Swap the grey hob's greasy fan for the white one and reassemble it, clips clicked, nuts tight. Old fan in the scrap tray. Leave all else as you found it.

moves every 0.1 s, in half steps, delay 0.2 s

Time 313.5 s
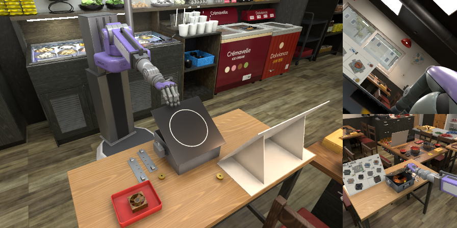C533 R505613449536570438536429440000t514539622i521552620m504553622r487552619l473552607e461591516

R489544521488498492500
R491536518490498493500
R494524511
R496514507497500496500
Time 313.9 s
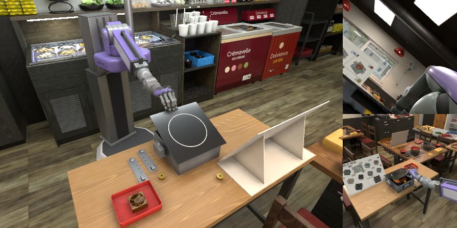C533 R503622454540561432531421447000t514539622i521552620m505553621r487552618l473552607e459604521

hold
hold
hold
R498508504498498499500
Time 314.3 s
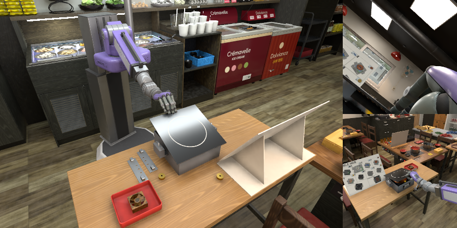C533 R502626455542558430530418450000t514539622i521552620m505553621r487551618l473552607e458609522

R497522505496498495500t505540473m500492496
R494532508492500494500
R494536508490500493500
R495538506490500493500
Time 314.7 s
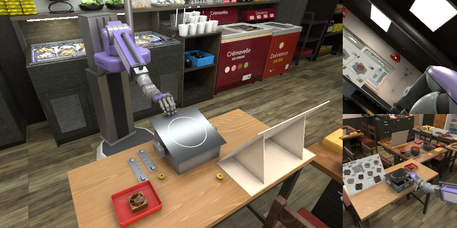C533 R502628456543556429529417452000t514539622i521552620m504553621r487551618l473552607e458612522

R495536504490500493500
R497532505492500494500
R498526504494500495500
R499522502495498497500
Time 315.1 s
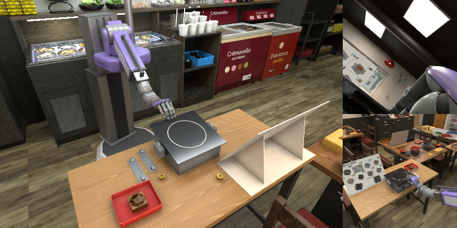C533 R501636457545547424524412460000t514539622i521551620m504553621r487551618l473552607e458624522

R497516501496498498500t505541472i498477488m501493497r501495498
R497512501
R498510499499500497500
R500506500
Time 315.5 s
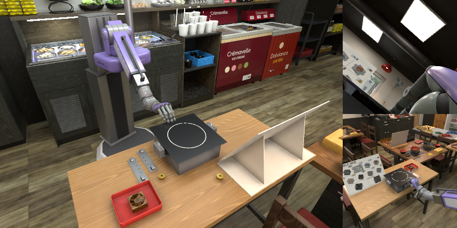C533 R501640457546544423523410463000t515539622i521552620m504553621r487551618l473552607e458629522

R500504500
hold
hold
hold
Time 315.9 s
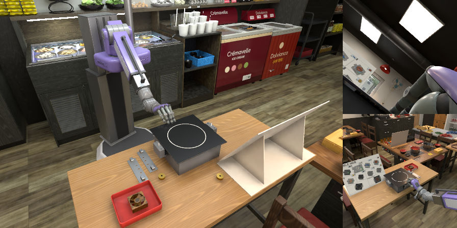C533 R501641457546542422522409464000t514539622i521552620m504553621r487551618l473552607e458631522

R498500499500500500500t502523489i499488495m500496499r501498499
Rt500501500i500499500m500501500r500501500
Rt500499500i500501500l500501500
hold
R500498500t500501499i500501500m500502500r500501500l500502500
Ri500501500r500502500l500502500
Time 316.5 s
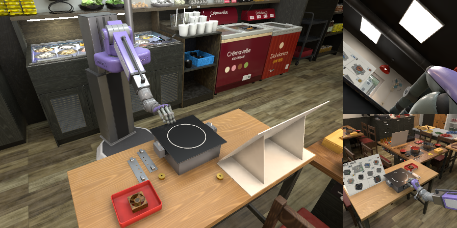C533 R501641457546542422522409464002t515536623i521552620m504553621r487552618l473552607e458631522

Rt499497498i500505501m500505500r500505500l500505501
Rt500495499i500511502m500509501r500509501l500510501
Rt500492499i500512502m500511501r500510501l498512501
Rt500495500i500508501m500508501r500509501l500509500
Rt500498500m500503500l500505500
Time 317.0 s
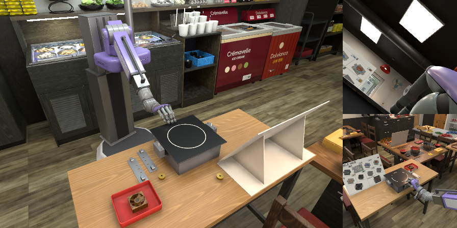C533 R501641457546542422522409464014t515532621i521561622m504561622r487559619l473560608e458631522

Rl500503500
R495500506
R490500515l500501500
R484486523t500501501m500500501
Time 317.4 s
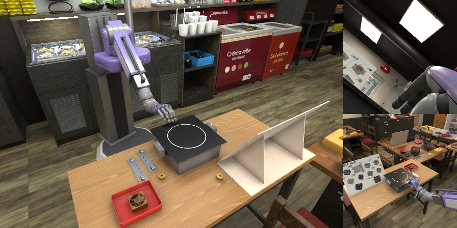C533 R501641457546542422522409464023t515528621i521566623m504566622r487566619l472568608e458631522

R482464527
R487448520504500502500
R496444507511500506500
R504450493519500512500
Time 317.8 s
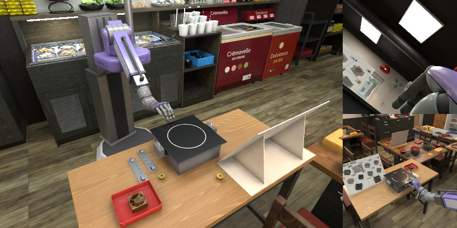C533 R499639461546543422522409464023t515529622i521566623m504566623r487566620l472569608e456628526

R508458484524500515500
R510464480527500517500
R511470479527502517500
R510472480527502517500
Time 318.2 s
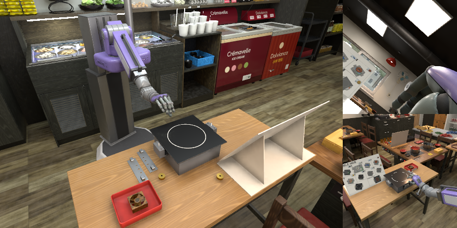C533 R499629460542556429529417452022t515529622i521566623m504566623r487566620l472569608e456611526

R508474484529502517500
R506474489529500517500
R502474496529498517500
R498472504531500518500
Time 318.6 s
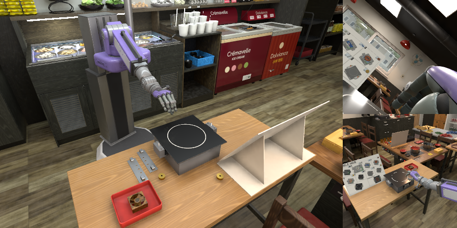C533 R501625457534573441537432437022t515529622i521566623m504566623r487566620l472569608e458597522

R493472510533500519500
R489472512533500519500
R488472514533498519500
R491472513533498519500
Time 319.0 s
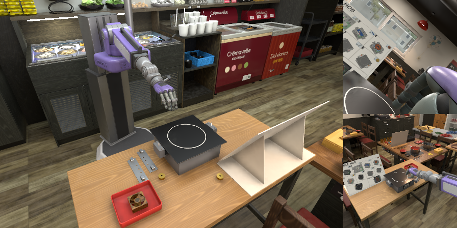C533 R501621458526586456544449426022t515529622i521566623m504566623r487566620l472569608e460587520

R494474511533498519500
R497474505533500519500
R498474499533500519500
R499476497531500518500
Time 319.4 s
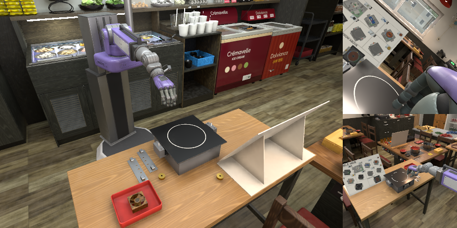C533 R499616461514596476550472418022t515529622i521566623m504566623r487566620l472569608e462574515

R500480496526500516500
R501486498517500511500
R500492500508500506500
hold
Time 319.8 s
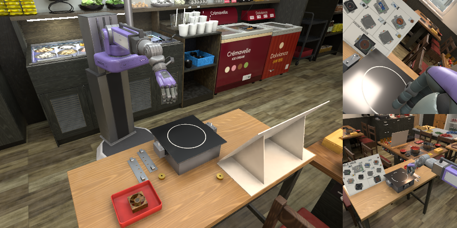C533 R498612461502600496552496414022t515529622i521566623m504566623r487566620l472569608e467564507

hold
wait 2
R498500499
R499502497
hold
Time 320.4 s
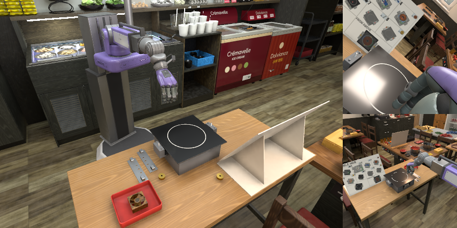C533 R498611462500600500552500414022t515529622i521566623m504566623r487566620l472569608e468562505

hold
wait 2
Rt500496501i500506501m500497498
Rt500484502i498518500m500488493r501493497l501497499
Rt500471501i496529497m501476478r502476484l505481493
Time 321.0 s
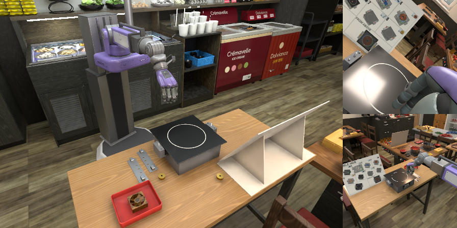C533 R498612461500600500552500414022t515529622i521566623m504566623r487566620l472569608e468563505

Rt500467499i495529495m502479473r503470470l508469479
Rt500476498i496520496m502484473r503477470l508471467
Rr502490479l504484471
Rm500496492r501496491l502495486
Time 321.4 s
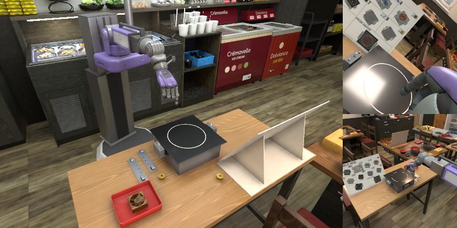C533 R498612461500600500552500414061t515495623i516600619m506540595r490536592l479538589e468563505

Rr500497493l501499495
R496500498t500501499i500499500r500498494l501499497
R480510483t500505500i500495502
R460524464498500499500t500508500i500493502
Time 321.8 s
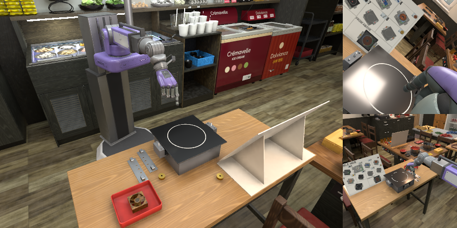C533 R498612461500600500552500414065t515490622i515603619m506536587r491532582l481533573e468563505

R441536445496500498500t500510500i500491503
R432542436496500495500t500511500i500492502
R426546430495500497500t500510500i500492502
R424546429495500497500t500511500i499491502
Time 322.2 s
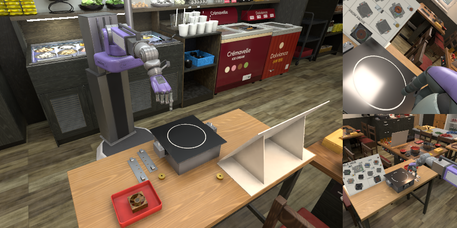C533 R491617453500600499552499414050t515500622i516595621m506536587r491531579l482532571e463566500

R426546430495500497500t500509500i499490501
R428548431495500497500t500507500i500489501
R432558435495500497500t500505500i500489500
R440570442495500497500t500504500i500489500
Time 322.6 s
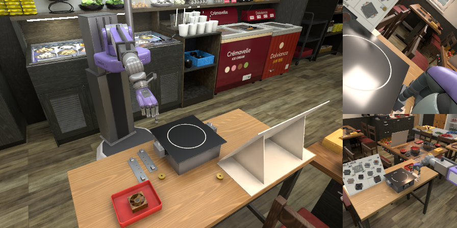C533 R477626439503600496552495415033t515512622i515583623m506536587r491531579l482532571e451575489

R455584456t500505500
R470594471t500506500
R482588486497500501500t500500499i500498500
R489570494t501508498i502486498m501499498r500499497l501500499
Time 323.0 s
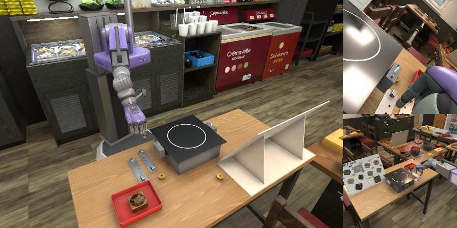C533 R466643428505600494552492415019t515519622i515571623m506536587r491531579l482532571e440591477

R496540500t500501500i500501500m501500500r500500499l501500500
Rt500503500i499504500
R500500500m500501501
hold
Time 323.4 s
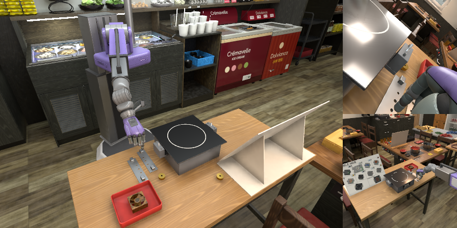C533 R464653427504600493552491415015t515523622i515569623m507536587r491531578l482532570e439600477

hold
hold
hold
R499496502
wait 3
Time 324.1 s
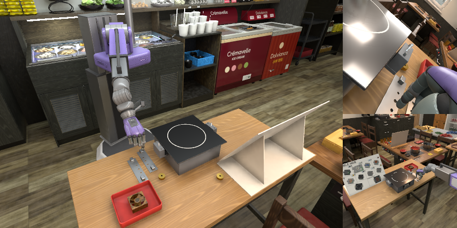C533 R464653427504600493552491415015t515524622i515571623m507537587r491531578l482532570e439599477

R502518501
R503536499
R503542499
R500536500
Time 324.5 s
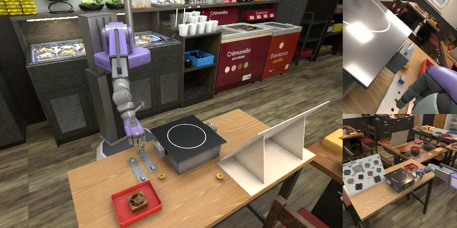C533 R465655427504600492552491415015t515524622i515571623m507537587r491531578l482532570e439600477

R499520502
hold
R499500502
hold
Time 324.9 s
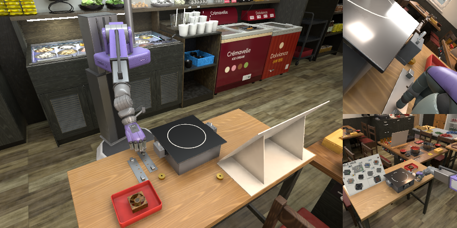C533 R465661427504600492552491415015t515524622i515571623m507537587r491531578l482532570e440606476

hold
Rt500500501
hold
hold
R500502500
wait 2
Rt500504500i500497500
Rt500506500i500496500
Ri501495500
Rt500506500i501495500
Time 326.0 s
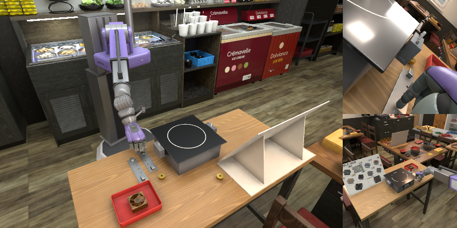C533 R465661427504600493552492415013t515525622i515570623m507537587r491531578l482532570e440606476

Rt500505500i501495500
Rt500505499i501495499
Rt500501499i500495499
Rt500504499i500498500
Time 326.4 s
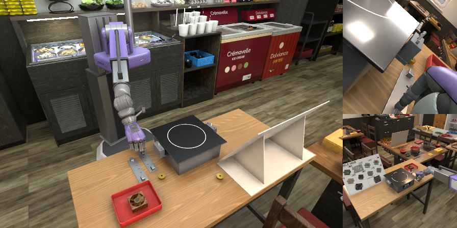C533 R465661427504600493552492415006t515530623i516564623m507537587r491531578l482532570e440606476

Rt501511496i501491498m500499497r500499497l501500498
Rt502518494i503484496m500498496r500499496l501499496
Rt502520493i503482495m500498496r500499496l502499496
Rm500498496r500499496l502499496
Rt502520493i502482494m500498496r500499496l502500496
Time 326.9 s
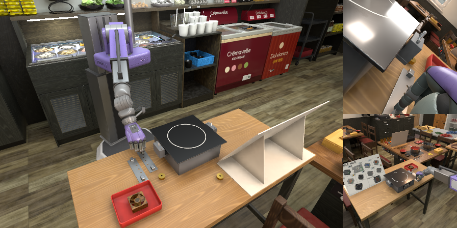C533 R465661427504600493552492415002t515532622i516561622m507535584r491531576l482531567e440606476

Rm500499496r500499496l501499496
Rm500499496r500499496l501499496
R500498500m500499496r500499496l500500497
R500492500m500499496r500499496
R500482500m500499496r500499496l500501498
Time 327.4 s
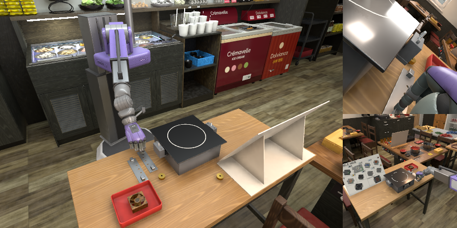C533 R465661427504600493552492415000t515532622i516561622m507533578r492529571l484530561e440606476

R499468502m500499496r500500496
R499454502
R499436502i503481494m500500497r500500496l500500499
R499422502
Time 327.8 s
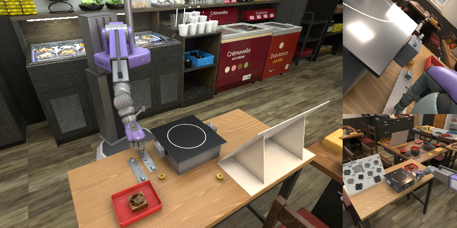C533 R465657427504600493552492415000t515532622i516562622m507532573r492528567l483531558e440602476

R499408502
R500404500
R506402501
R516406499
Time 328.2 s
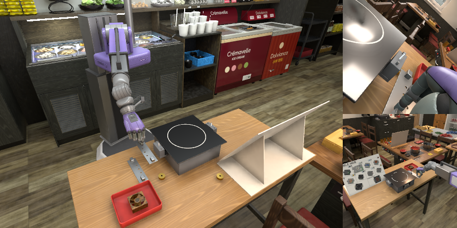C533 R465645427504600493552492415000t515532622i516562622m507532571r492528565l483531557e440592477

R536412501
R552422500
R561440500
R559458499498502499500
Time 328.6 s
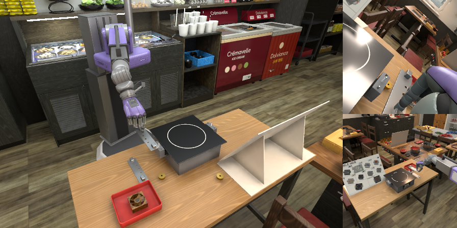C533 R468627427504600493552492415000t515532622i516562622m507532571r492528565l483531556e442577477

R543484500
R527502500
R511508501
hold
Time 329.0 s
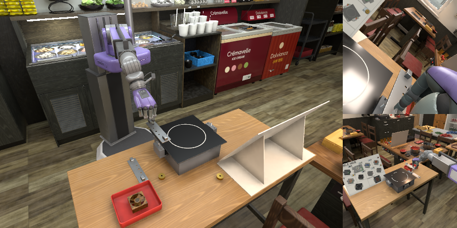C533 R479619427504600493551492415000t515532622i516562622m507532571r492528565l483531556e452570476

hold
hold
hold
hold
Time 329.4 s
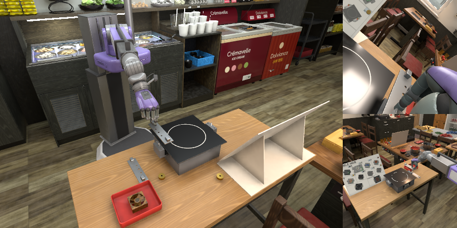C533 R481620427504600492551491415000t515532622i516562622m507532571r492528565l483531556e453572476

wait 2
R498512504498500499500
R498530504496502498500
R498542504495502497500
R499542502495502497500
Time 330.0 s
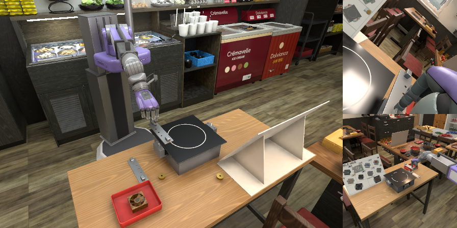C533 R481621427504600492551491415000t515532622i516562622m507532571r492528565l483531556e453572476

R499540502494502499500
R499536502
R498522504496502498500
R496508503498502499500
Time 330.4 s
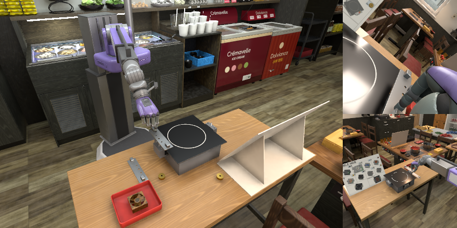C533 R481629427505599489550488414000t515532622i516562622m507532571r492528565l483531556e453580478

hold
hold
hold
R500498500498500499500
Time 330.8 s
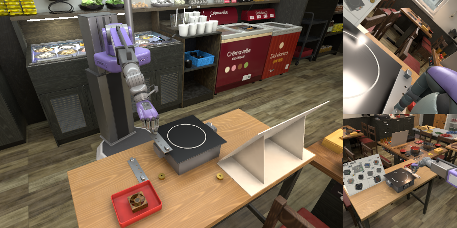C533 R480633427505599488549487414000t515532622i516562622m507532571r492528565l483531556e453584479

R500500500
R499502502
R499504502498500499500
R499504502
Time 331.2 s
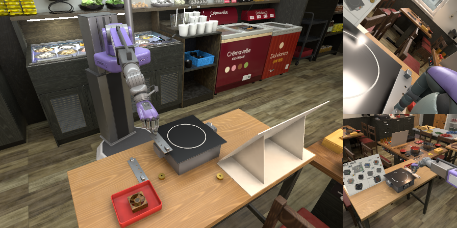C533 R480633427505599488549487414000t515532622i516562622m507532571r492528565l483531556e453584479

R500502500
R501500503
hold
R498500504
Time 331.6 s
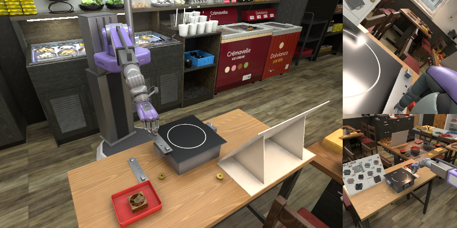C533 R480634427505599487549486414000t515532622i516562622m507532571r492528565l483531556e453585479

R496498500
R497498501
hold
hold
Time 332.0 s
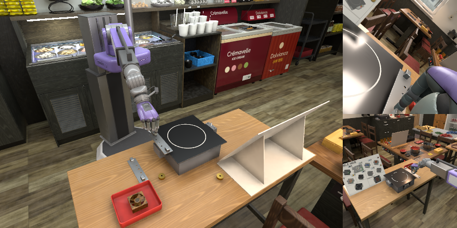C533 R480634427505599487549486414000t515532622i516562622m507532571r492528565l483531556e453585479

R500502500
R500506500t503518493m500500499r500501498
R499510502
R499510502
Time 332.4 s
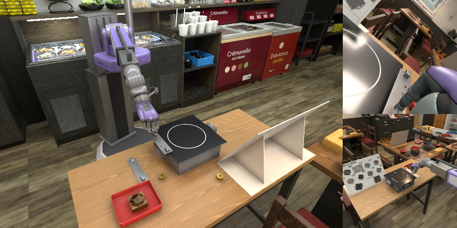C533 R480635427505599487549486414000t515532622i516562622m507532571r492528565l483531556e453585479

R499510502
R498508499
R498504499
hold
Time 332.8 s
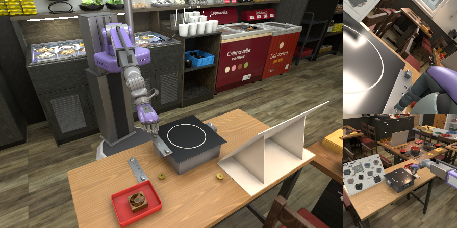C533 R480637427505599487549486414000t515532622i516562622m507532570r492529564l483531556e453588479

R499500502
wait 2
Rt502509497i502490497r500500499
Rt500499500i500499500r499500500
Ri500501500r499500500
Rt500499500r500500499
Rt500499500i500500499r500500499
Rt500499500i500501500
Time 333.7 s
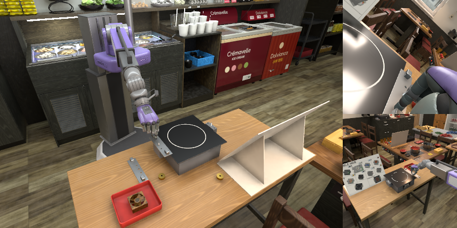C533 R480638427505599487549486414003t515530622i516564623m507532570r492529564l483531557e453588479

Rt500495500i500504500m500500501r500500501l500500501
Rt501492500i500508500m500500503r500500505l500500502
Rt500493500m500502511r500501509l500500508
Rt500497500i499504500m500501508l500500508
Ri499500500r499502507l500501509
Rt500501500m500501505r499502505l500502507
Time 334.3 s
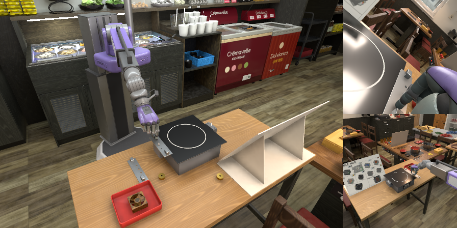C533 R480638427505599487549486414014t515523622i516571623m507533577r492529571l483530562e453588479

R500488500m500501505r500501503l500501502
R500470500r500501501l500501502
R485460494m499501503l500501502
R458468481502498501500m499501502
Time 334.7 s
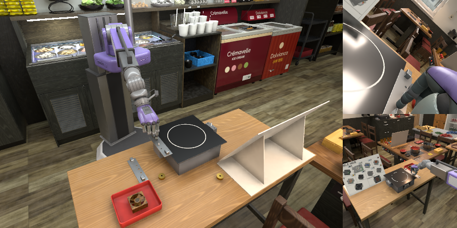C533 R480637427505599487549486414014t515524622i515571623m507534583r491531577l482532568e453587479

R434498466504496500500m500501502
R423534458506496501500m500502502
R423564458506496501500m500501501r500499500l500500501
R424578460
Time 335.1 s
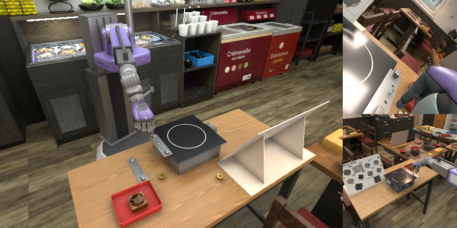C533 R474633424505599488550487414014t515524622i515571623m506535586r491532578l482532570e447584475

R436576467502498501500
R451568477502498501500
R470548484
hold
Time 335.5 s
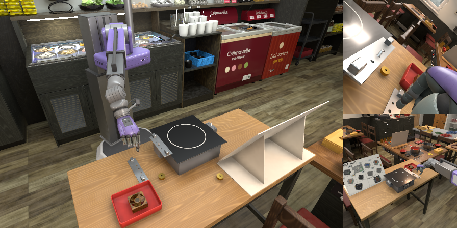C533 R459648415505600492552490415015t515524622i515571623m506536587r491531579l482532570e434597465

R496504500
hold
hold
R500518500500502500500
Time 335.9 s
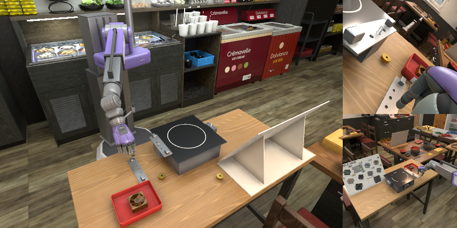C533 R456653414505600492553491415015t515524622i515571623m506536587r491531579l482532570e432600464

R500536500
R500544500500502500500
R499534502
R499520502
